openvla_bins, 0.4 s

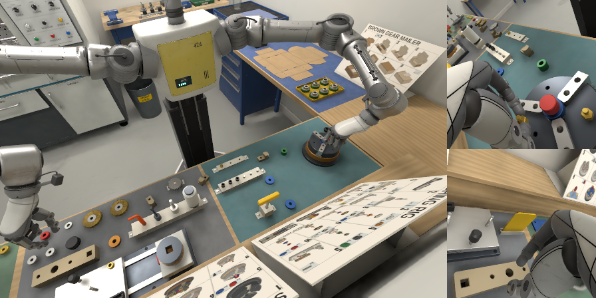R -495 245 576, 7 66 75, -28 73 -62, 10, tips 16 33 135, 17 71 136, 7 47 81, -11 43 71. L 445 -16 822, 6 65 76, 99 -13 4, 2, tips 18 -39 122, 19 -65 124, 7 -48 70, -11 -45 62. Camera 732, -6 -66 -75

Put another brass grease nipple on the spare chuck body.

128 128 128 128 128 128 26 128 128 128 128 128 128 128 128 128 128 128 128 133 130 131 129 123 122 1 127 128 128 127 129 128 128 128 128 128 127 127
